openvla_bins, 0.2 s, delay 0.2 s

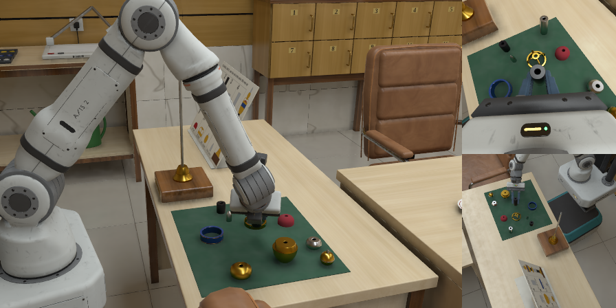R 63 147 1194, 8 39 92, 99 5 -10, 24. Camera 651, 1 -93 -37

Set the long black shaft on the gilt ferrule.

111 86 136 129 113 122 36
